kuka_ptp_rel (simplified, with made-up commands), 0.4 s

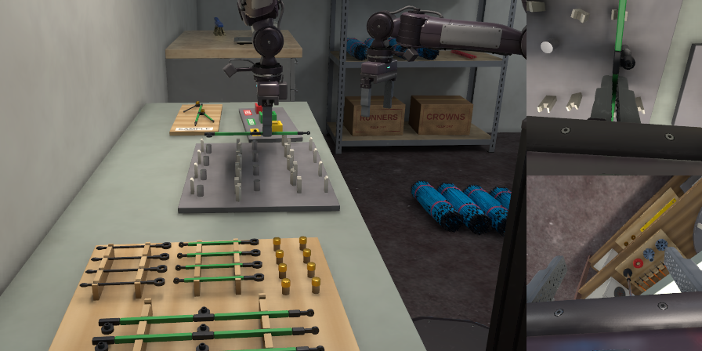R joints -17 5 -15 114 1 -97 15, 352 -149 81, 0 0 -100, 0 100 0, 110. L joints 67 32 -97 80 -68 -16 -3, 478 152 63, 0 0 -100, 65 -76 0, 5. Torso joints 819. Base. Camera -298 1130 412, 59 -73 -35, -78 -63 0

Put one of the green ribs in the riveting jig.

L: PTP_REL {A1 -0.26, A2 -0.01, A3 -0.13, A4 -0.31, A5 0.39, A6 -0.05, A7 -0.33}
L: GRIP(0.0)
